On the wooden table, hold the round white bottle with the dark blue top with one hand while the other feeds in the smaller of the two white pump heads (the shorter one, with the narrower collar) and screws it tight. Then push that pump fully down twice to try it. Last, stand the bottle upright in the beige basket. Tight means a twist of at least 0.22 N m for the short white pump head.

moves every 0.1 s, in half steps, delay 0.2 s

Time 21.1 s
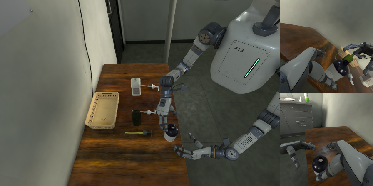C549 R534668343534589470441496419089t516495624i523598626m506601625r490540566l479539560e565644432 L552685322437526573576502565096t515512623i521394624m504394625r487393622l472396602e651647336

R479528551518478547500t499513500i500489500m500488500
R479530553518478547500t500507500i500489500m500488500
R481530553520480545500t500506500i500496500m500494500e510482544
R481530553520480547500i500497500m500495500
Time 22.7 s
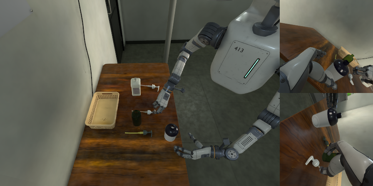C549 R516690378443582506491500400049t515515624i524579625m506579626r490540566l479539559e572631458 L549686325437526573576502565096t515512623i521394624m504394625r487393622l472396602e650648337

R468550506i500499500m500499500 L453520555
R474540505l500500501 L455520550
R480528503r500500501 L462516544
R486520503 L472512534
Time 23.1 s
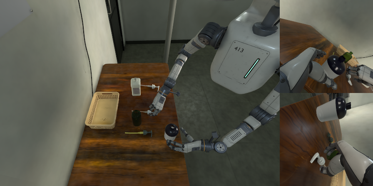C549 R510698379443582506490500401046t515516624i524578625m506577625r490541565l478539559e569634455 L541689334437526573576502565096t515512623i521394624m504394625r487393622l472396602e642649342

R490512501 L479508525
R496506500 L489504513
R498502500 L496502504
hold
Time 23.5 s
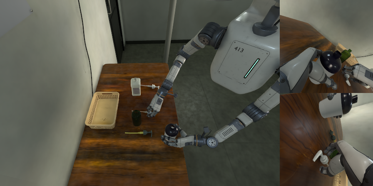C549 R508701380443582506490500401046t515516624i524578625m506577625r490541566l479539560e567634454 L536691340437526573576502565096t515512623i521394624m504394625r487393622l472396602e637648345

hold
Rt500505500i500495500m500495500 Lt500496501i500505501m500505500r500505500l500503502
hold
Rt500505500i500495500m500495500 Lt500496501i500507501m500505500r500505500l500503502
Rt500504500i500495500m500495500 Lt500494500i500505500m500505500r500505500l500504502
Rt500504500i500495500m500495500 Lt500494500i500505500m500505500r500505500
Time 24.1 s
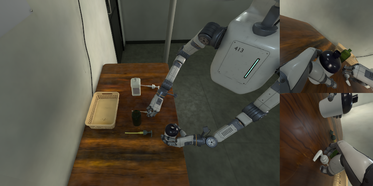C549 R508701380443582506490500401038t515520624i524573625m506573625r490541566l479539560e567634454 L536691340437526573576502565094t515508624i521400625m504398625r488398622l472398604e637648345

Rt500504500i500495500m500495500 Lt500495500i500504500m500505500r500505500l500503501
Rt500504500i500495500m500495500 Lt500495500i500505500m500505500r500505500
Rt500505500i500495500m501495500 Lt500494500i500504500m500505500r500505500
Rt500501500i500495500m501494500 Lt500495500i500504500m500505500r500505500l501510503
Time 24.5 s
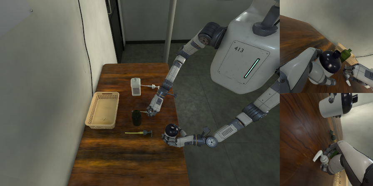C549 R508701380443582506490500401027t515525624i524567625m506566626r490541566l479539560e567634454 L536691340437526573576502565081t515502624i521406626m504405625r488404622l472403606e637648345

Rt500507498i500497499m500497498r500500499l500500499 Lt500495500i500504500m500505500r500505500l501515503
Rt502518495i499493497m499493496r500500497l500500497 Lt500495500i500504500m500505500r500505500
Rt503529490i498489496m499489494l501500497 Lt500495500i500504500m500505500r500505500l500508501
Rt503529490i498488496m499488495r500500497 Lt499500500i500505500m500505500r500505500l500501501
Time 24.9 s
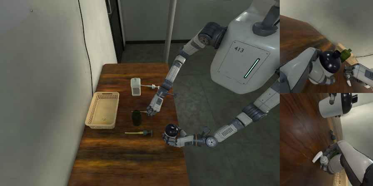C549 R508701380443582506490500401024t515525625i524564625m506564625r490541566l479539559e567634454 L536691340437526573576502565069t515495624i521412626m504411625r488411622l473415609e637648345

Ri498487496m500487495r500500497l501501498 Lt499501500m500505500r500505500
Ri498486496l500500498 Li501500500m500505500r500505500
Rr500500497l500500498 Li500499500m500501500r500501500l500499500
Rl500500498 Lt500487500i500505500m500501500r500501500
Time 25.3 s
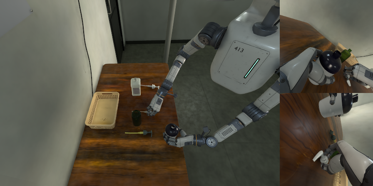C549 R508701380443582506490500401021t515527624i524564625m507563625r490541562l479540556e567634454 L536691340437526573576502565064t515496624i521417625m504417625r488417622l473417610e637648345

Rr500500497l500501498 Lt501475498i499512499m500504499r500502500
Lt502468496i499515498m500508498r500504500
Rr499501498l500501498 Lt501471496i500515498
Lt501471496i500517498m500511498r500505500l500501500
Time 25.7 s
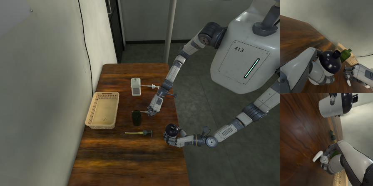C549 R508701380443582506490500401021t515527624i523564625m507563625r491540559l479540553e567634454 L536691340437526573576502565059t516491624i521418625m504417625r488416622l473416609e637648345

hold
Rr500501499l500501499 Lr500506499
R500498500
R502484500 L500504500498500500500
R502464498500500496500r500501499 L500506500496500500500
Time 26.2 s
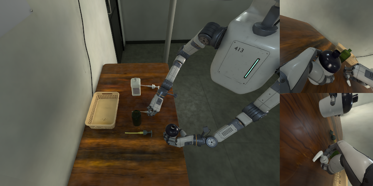C549 R508701380443582506490500401021t515527624i523564625m507563625r490542556l478542551e567634454 L536691340437526573576503565058t516491624i521418625m504418625r487417621l473416609e637648345

R509438489499500484500 Lt499471495l500501500
R519418483501498474500
R527408477500496466500
R531406474500496462500e428452508 L502506500
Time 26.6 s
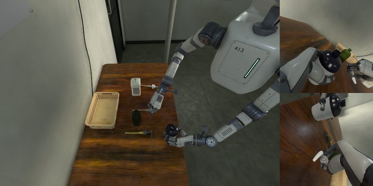C549 R510689378451587505490501400021t515527624i523564625m507563625r490543556l478542551e560628458 L536691340436527572576504565057t517491624i521419625m504418625r487417621l473417609e637648345

R529404474500496462500
R529404474500498462500 Lt497471496r501505500l500501500
R529406474500498462500
R529406472500496462500
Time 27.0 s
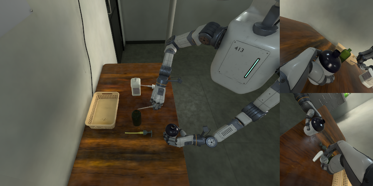C549 R518669372477597504493502400021t515527624i523564625m507563625r490543556l478542551e545618459 L536691340436527572576504565057t517491624i521419625m504418625r488417621l473417609e637648345

R526410467500496458500
R526414461500496454500
R526422453499496450500
R525432445499496448500
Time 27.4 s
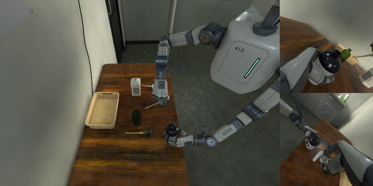C549 R526647363512599503498503400021t515527624i523564625m507563625r490543556l478542551e533613451 L536691340436527572576504565057t516491624i521419625m504418625r488417621l473417609e637648345

R523450437499496446500
R521466433499496444500
R520482427499496444500
R518492427497496448500
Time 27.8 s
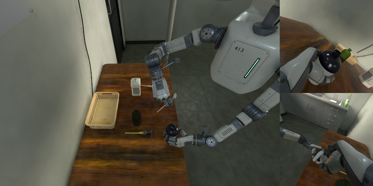C549 R532637351547588504502503400021t515527624i523564625m507563625r490543556l478542551e526619432 L536691340436527572576504565057t516491624i521419625m504418625r488417621l473417609e637648345

R515496437498496456500
R512498453498498466500
R507500474499500482500
hold
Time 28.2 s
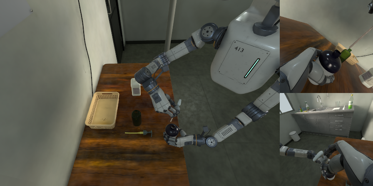C549 R537635338574567505506500400021t515527624i523564625m507563625r490543556l478542551e527624416 L536691340436527572576504565057t516491624i521419625m504418625r488417621l473417609e637648345

hold
hold
R498500500500500500500
hold
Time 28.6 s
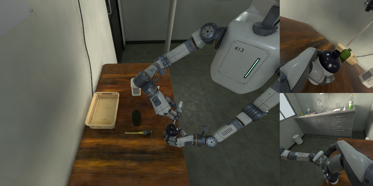C549 R537635337575566505506500400021t515527624i523564625m507563625r490543556l478542551e527624415 L536691340436527572576504565057t516491624i521419625m504418625r488417621l473417609e637648345

Rt504528490m498487495e490488509
Re479474519
Re475464523
Re477462521 Lt497471496l501502500
Rm500489495e479462517
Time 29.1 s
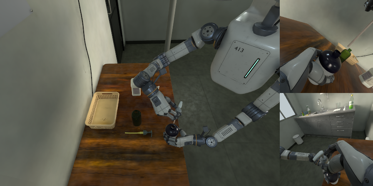C549 R537635337575566505506500400021t516527624i523564626m505562625r490543556l478542551e523619418 L536691340436527572576504565057t516491624i521419625m504418625r488417621l473417609e637648345

Re481464515
Re483464513
R500502502e485466511
R500502500500500498500e486468509
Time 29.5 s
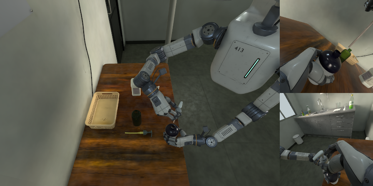C549 R537635337575566505506500400021t517527624i523564626m505563625r490543556l478542551e519611421 L536691340436527572576504565057t515491624i521419625m504419625r488417621l473417609e637648345

R498510496t501528490i499486495
R494520494
R496530494
R498536496500500498500
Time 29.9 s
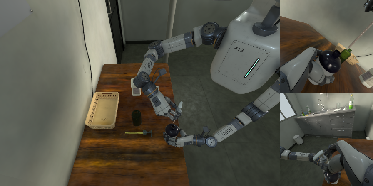C549 R537636336575566505507500400021t516527624i524564625m505563625r490543556l478542551e518608421 L536691340436527572576504565057t515491624i521419625m504419625r488417621l473417609e637648345

R500546498
R500554500
R500562500
R498572498
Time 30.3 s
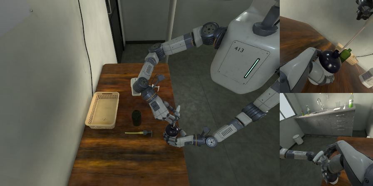C549 R537645336576565505506500400021t515527624i525564625m505563625r490543556l478542551e519612420 L536691340436527572576504565057t515491624i521419625m504419625r488417621l473417609e637648345

R500578498
R500576500
R500562500
R500548500
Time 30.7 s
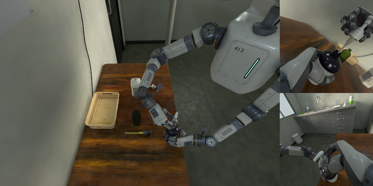C549 R537663336576565505506500400021t515527624i525564625m505563625r490543556l478542551e523618416 L536691340436527572576504565057t515491624i521419625m504419625r488417621l473417609e637648345

R500534500
R498524500
R498516498
R500512498
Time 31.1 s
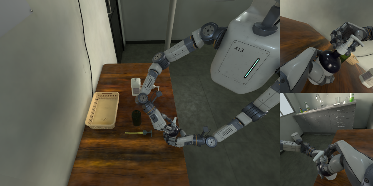C549 R537671336576565505506500400021t515527624i525564625m505563625r490543556l478542551e525622414 L536691340436527572576504565057t515491624i521419625m504419625r488417621l473417609e637648345

R500508500
R500504500500504500500
R500502504500526502500
R501504510500552502500e507494594 Ll499502500
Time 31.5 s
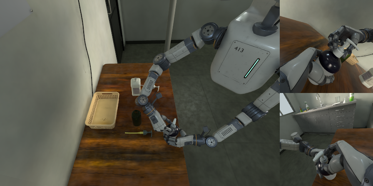C549 R537672335576565505506500400021t515527624i525564625m506563625r490543556l478542551e525622414 L536691340436527572576504565057t515491624i521419625m504419625r488417621l473417609e637648345

R501504514500568500500e512486608
R503504514500568498500e513478595
R505504510500552498500 Ll500503501
R504504506500530500500
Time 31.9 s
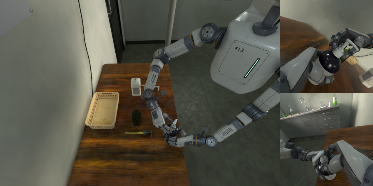C549 R536672336571566476468500405021t515527624i525564625m506563625r490543556l478542551e527620434 L536691340436527572576504565057t515491624i521419625m504419625r488417621l472417609e637648345

R502504504502520500500t505528490i497486495
R502504504502516498500 Ll501501500
R502506506502516500500
R502506506502518500500
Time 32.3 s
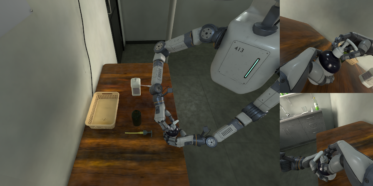C549 R536672337564565460447500415021t515527624i524564625m506564625r490543556l478542551e527616439 L536691340437527572576504565057t515491624i521419625m504419625r488417621l472417609e637648345

R502506506502516498500e496488508
R504506506502516498500e509504514
R506504504500516500500
R506504504500520500500
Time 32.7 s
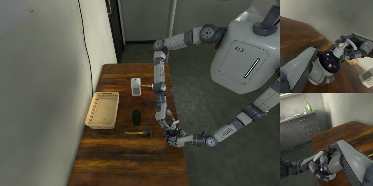C549 R537672337559565453438499422021t515527624i524564625m506564625r490543556l478542551e527615441 L536691340437527572576504565057t515491624i521419625m504419625r488417621l473417609e637648345

R506504502502524498500
R504504502502526498500
R504504502500526500500
R504502502500526500500
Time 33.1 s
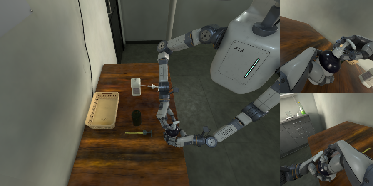C549 R537672337550565443425499434021t515528624i524564625m506564625r490543556l478542551e538624446 L536691340436527572576504565057t515491624i521419625m504419625r488417621l473417609e637648345

R508502502500534498500
R510500499500548498500
R508500502500556500500
R506498504498560500500 Lt501472496r500505499l499502500
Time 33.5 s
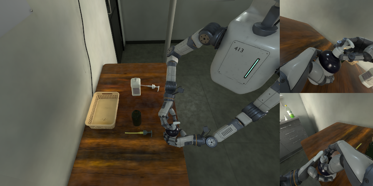C549 R538672338537565434413499450021t515528624i524564625m506564625r490543556l478542551e561637447 L536692340437527572576504565055t514490624i521420625m504420625r488418621l473417609e637649345

R506498504498558500500
R504498502500542500500e619504444 L500504500
R500498502500520500500 Li499513499m500507499l500503501
hold
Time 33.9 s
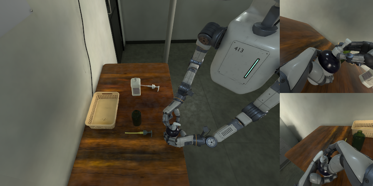C549 R539673338508565424401500489021t515528624i524564625m506564625r490543556l478542551e595643435 L536692340437527572576504565054t514490624i521421625m504420625r488418621l472417609e637648345

hold
Rt505525492i498486495m500489496 Lt501472496l500501500
Rt502511497i499494498m500495498
Rt500499500i500501500m500501500
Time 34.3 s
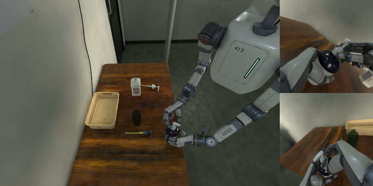C549 R538673339504565424400500494021t515528624i524564625m506563625r490543556l478542551e596643434 L536692340437527572576504565055t514490624i521420625m504420625r488418621l472417609e637648345

Rt499498500i500503500m500503500
Rt500496500i500504500m500504500
Rt500490500i500511500m500511500r500498502l500499501
Ri500509500r500498506l501498505
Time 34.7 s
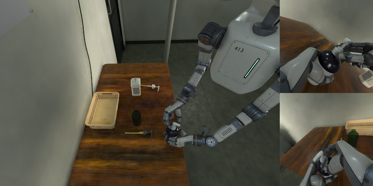C549 R538673339504565424400499494027t515525624i524567625m506566625r490543556l478542551e597643434 L536692340436527572576504565055t514490624i521420625m504420625r488418621l472417609e637648345

Rt500495500r500500505l500499503
Rr500500503l501498503 Lt502472496i499514498r499505500
Rt500501500r500500502l501498503
Rt500499500i500502500m500502500r500500502
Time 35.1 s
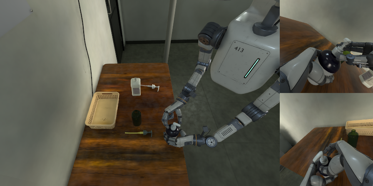C549 R538673339504565424400500494045t515516624i524576625m506576625r490541561l478540555e597643434 L536692340436527572576504565055t514490624i521420625m504420625r488418621l472417609e637648345

R498492498502488500500t500493500i500508500m501508500r500500502e455502522
R498478498506472500500r500500502l500500501e406502543
R496476498512454501500m500505500r500500502l500500501e372494547
R496486496516436505500r500500502e356480536
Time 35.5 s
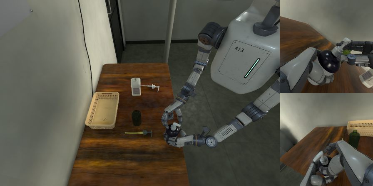C549 R538670338511566426401500484056t515512624i524583626m507583625r490541564l479538558e587643439 L536692340436527572576504565054t515490624i521421625m504421625r487418621l472417609e637648345

R496490494516424507500l500501501e333458527
R496494494515420509500r500499501e322434511
R494498494515418511500
R492500496513420513500l500500501e370430467
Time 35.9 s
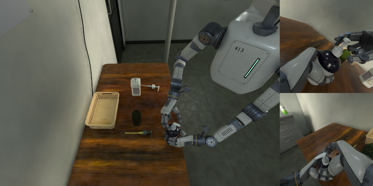C549 R539668337542575448423499437060t515510624i524584625m506584625r490541566l479539559e553635444 L536692340436527572576504565054t515490624i521421625m504421625r487418621l472417609e637648345

R492498496511420513500e415458446
R496494492507414516500e442480427
R499492488503408518500e459492412
R503494490501408520500
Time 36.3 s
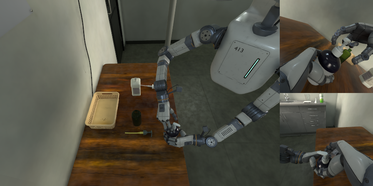C549 R538668337553583486474500404060t515510624i524584625m506584625r490540566l478539560e532625433 L536692340436527572576504565054t515490624i521421625m504421625r487418621l472417609e637648345

R503496490497408520500
R504496492495408518500
R504496494491410518500
R504496496489410517500
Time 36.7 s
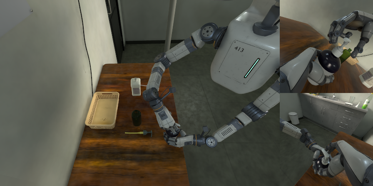C549 R539667336539590518542500409060t515510624i524584625m506584625r490540566l478539560e526623412 L536692340436527572576504565054t515490624i521421625m504421625r487418621l472417609e637648345

R504498498487408515500e494472420
R504498500485408511500
R502498502482408507500
R502500502480410505500
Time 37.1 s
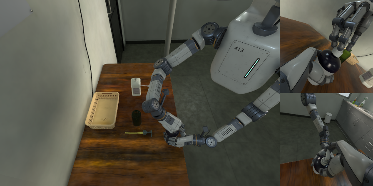C549 R539667336513596526590500456060t515510624i524584625m506584625r490540566l478539560e525618395 L536692340436527572576504565054t515490624i521421625m504421625r487418621l472417609e637648345

R502500500480408501500
R500500502482408497500e502466458
R500500502482408493500t500504500i500497500m500496500e494454464
R498500502482410491500t500505500i500495500m500495500e492454468
